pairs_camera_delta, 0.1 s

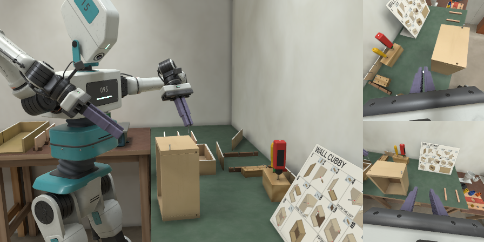R -182 30 1033, 78 60 20, 10 19 -98, 40. L 27 7 1448, 34 90 -28, -83 15 -53, 6. Base. Camera 577, -2 -98 -20

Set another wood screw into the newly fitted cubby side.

R: position x=+0 y=+0 z=+0 rotation rx=+0.1 ry=+0.1 rz=-0.1 | L: position x=-44 y=-12 z=-34 rotation rx=-0.3 ry=+4.4 rz=+1.1 grip=-6 | base forward=+0 left=+0 turn_left=+0.0
